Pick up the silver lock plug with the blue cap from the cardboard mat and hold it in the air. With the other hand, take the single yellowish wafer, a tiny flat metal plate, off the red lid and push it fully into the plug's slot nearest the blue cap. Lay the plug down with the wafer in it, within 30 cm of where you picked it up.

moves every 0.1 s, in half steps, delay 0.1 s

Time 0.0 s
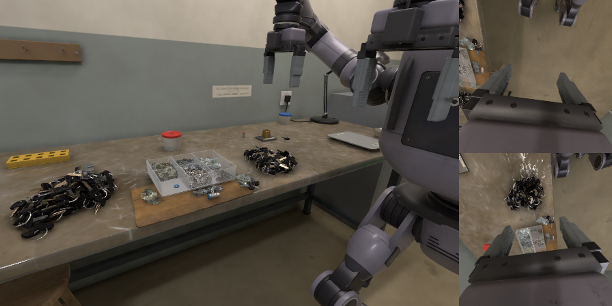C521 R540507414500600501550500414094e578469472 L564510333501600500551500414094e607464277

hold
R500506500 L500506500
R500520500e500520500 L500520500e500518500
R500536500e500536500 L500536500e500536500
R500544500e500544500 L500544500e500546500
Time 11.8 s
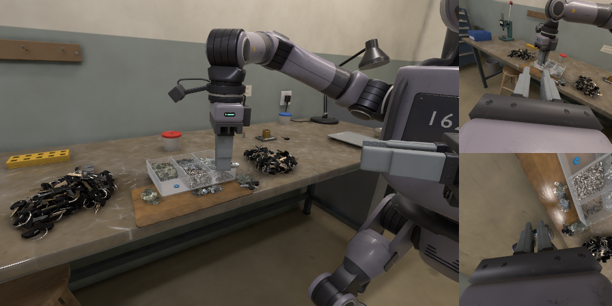C521 R505543355500600500490500599013e534485421 L547521319414510550550500587025e637535236

R565444422500564502500 L462504523e460500519
R564446424500562500500 L451506528
R553454437498554500500 L455504525e455514531
R541464453498540502500 L466502520e467524530
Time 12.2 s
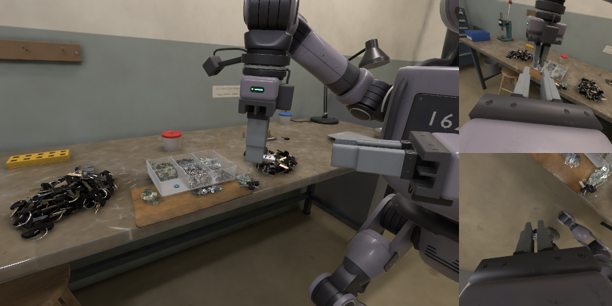C521 R518531338499600502533499594013e539475408 L538523323414510550550500586025e629535240

R527478469500526500500 L479502512
R516486480500516500500 L487502508
R507494489 L492502503
hold
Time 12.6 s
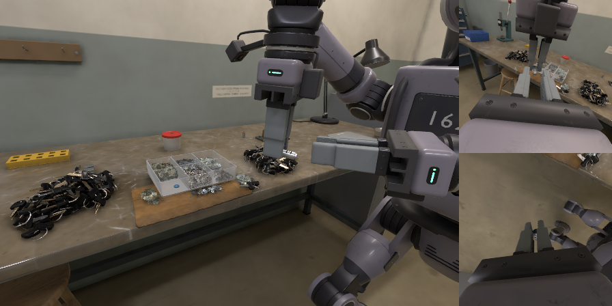C521 R523527332499600502549499587013e542471401 L534523326414510550550500587025e624538244

R500500500500500500500
hold
hold
L494502503500498500500
L487504508500496500500
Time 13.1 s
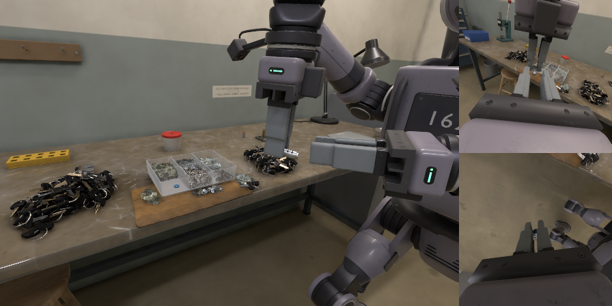C521 R523527332499600502550499587013e542470401 L534523326414510550550500587025e624539245

L477506513502496500500
L474506515502496502500
L477506513
L483502510
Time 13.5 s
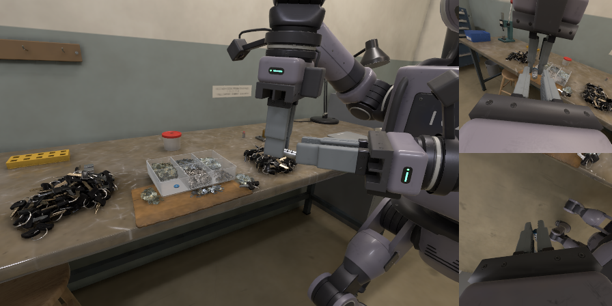C521 R523527332499600502550499587013e542470401 L530524329412509548548500588025e621541248

L489500505
L495500505
hold
L498502500
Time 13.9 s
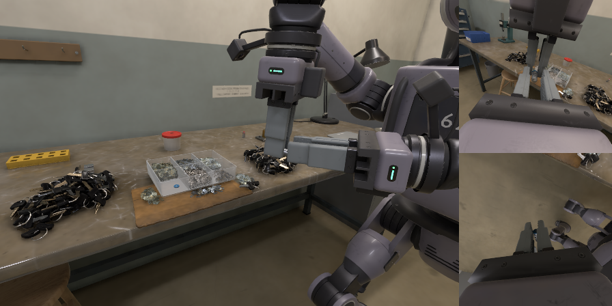C521 R523527332499600502550499587013e542470401 L527524330412508547548500588025e618542251

hold
L500500500
L500500500500500500475
hold
L500500500
hold
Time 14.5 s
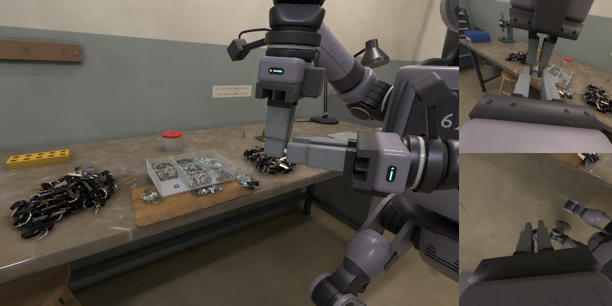C521 R523527332499600502550499587013e542470401 L527525330412508547548500588025e618542251

hold
hold
hold
hold
R500500500500500500517
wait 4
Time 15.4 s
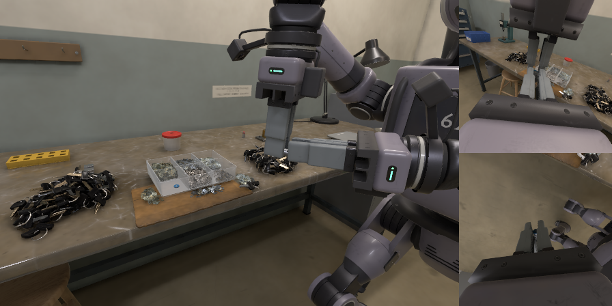C521 R523527332499600502549499587021e542470401 L527525330412508547547500588011e618542251

hold
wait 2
R494494503500500500504
R487486508
R476482521500502502500
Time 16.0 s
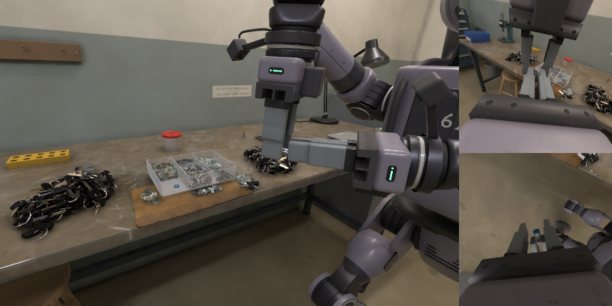C521 R523526333499600502549499587034e542470401 L527525330412508547548500588011e618542251

R466482536502504504500
R451490566507508507500
R440496590511512509500
R436502604513514511500
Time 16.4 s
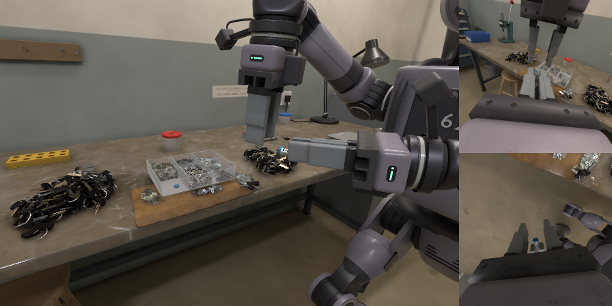C521 R516523340496600504552499585034e542470406 L527525330412508547548500588011e618542251

R436502604514514513500
R438502604514514513500e504500552
R438504606516514512500e506500550
R440506604516514512500e498514551
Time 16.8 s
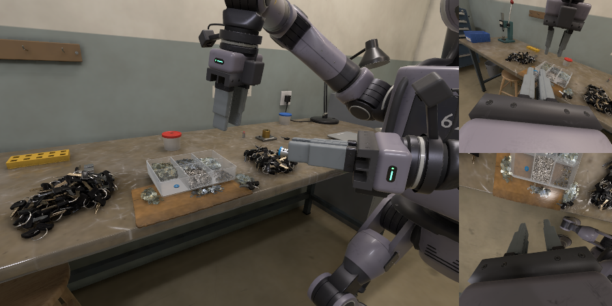C521 R502524362489598514561496579034e542471418 L527525330412508547548500588011e618542251

R440508606514514513500e492526553
R442512605514514513500
R442514607516514514500e497528547
R444514605516516514500e497532545
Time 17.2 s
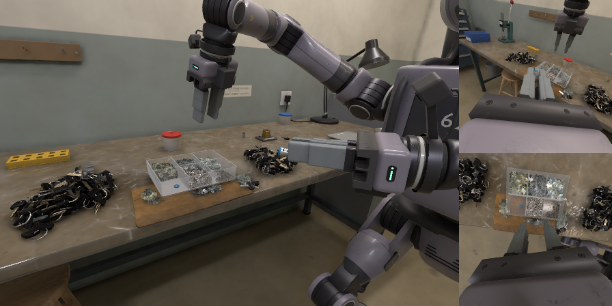C521 R490525384483595525569494572034e541475429 L527525330412508547548500588011e618542251

R444516607516516514500e497532543
R444516607516514514500e497536541
R446514605516514514500e498536536
R446514605514516515500e496540533
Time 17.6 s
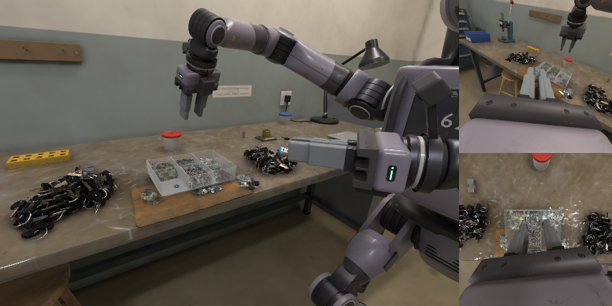C521 R478529406477590537577493564034e541481438 L527524330412508547548500588011e618542251

R446514607514516515500e497536529
R446516607516514514500e497538525
R446516605516514514500e496532517
R446514605516514514500e493534511
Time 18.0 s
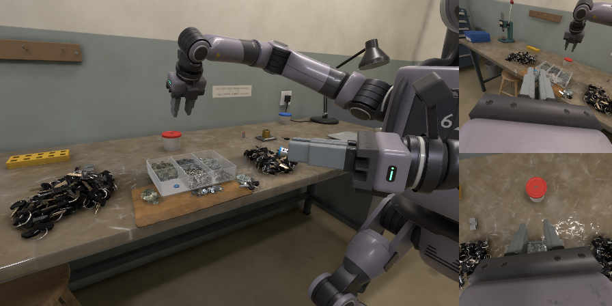C521 R467532429473583549584495554034e540489444 L527525330412508547548500588011e618542251

R446514605514514515500
R446522603514514513500
R452532592514512513500e485534492
R465546564509508509500
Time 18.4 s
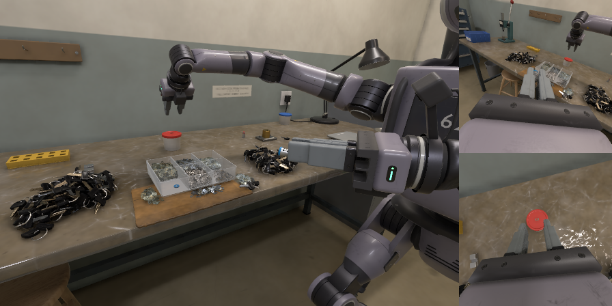C521 R456536451472575560590498544034e538496445 L527525330412508547548500588011e618542251

R480558537
R489552513
R495542505
R498526502
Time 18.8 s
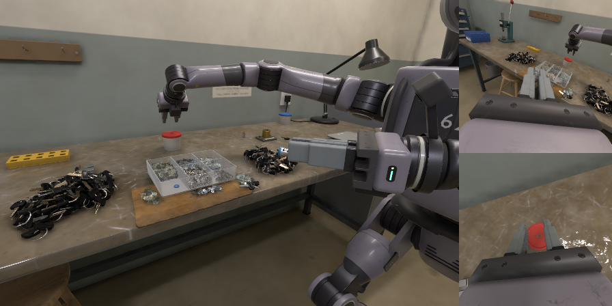C521 R451546461472571564591500541034e536502444 L527525330412508547548500588011e618542251

R500516500
hold
R498502498
hold
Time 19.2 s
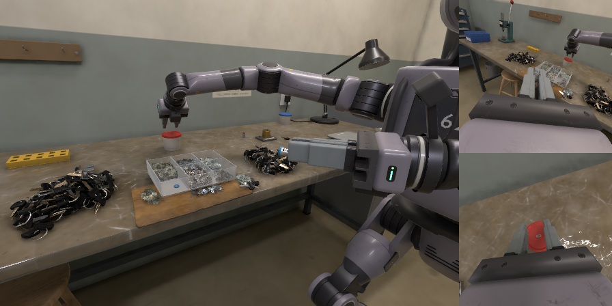C521 R451550461471571564591500541034e536503444 L527524330412508547548500588011e618542251

R500500500
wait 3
R500502500500500500485
R502506500
R504510498500502500500
